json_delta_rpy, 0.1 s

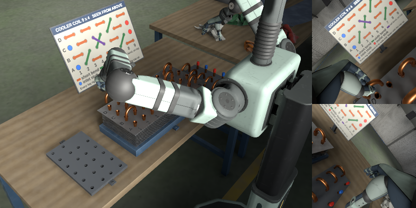R 466 -378 1116, 0 1 -100, 100 1 0, 81, tips 13 -10 103, 18 89 104, 3 90 105, -11 90 102. L 565 223 1072, 1 -18 -98, -100 0 -1, 7, tips 11 -15 106, 16 -35 98, 4 -35 94, -8 -27 57. Base. Camera -271 883 1838, 51 -59 -63, -75 -66 0

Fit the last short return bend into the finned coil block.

{"right": {"position": {"x": 0.1, "y": -0.4, "z": -0.2}}, "left": {"position": {"x": -0.3, "y": -2.2, "z": -4.5}, "grip": 0.00}}
